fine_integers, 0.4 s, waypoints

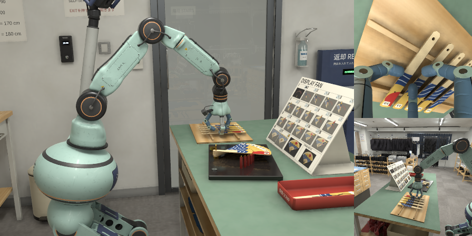R 499 58 25, 1 18 -98, 2 98 18, 34, tips 0 -25 132, 21 13 133, -22 12 133. Base. Camera 115 -1495 452, 12 97 -22, 99 -13 -3
49943,5753,2458,329,31255,2765,3432,0,-2540,13228,2141,1264,13250,-2195,1243,13299,0,0,0

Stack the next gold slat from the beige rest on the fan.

49978,5787,1587,373,31241,2762,3437,0,-2498,13230,2130,1257,13218,-2193,1248,13308,-4,48,0
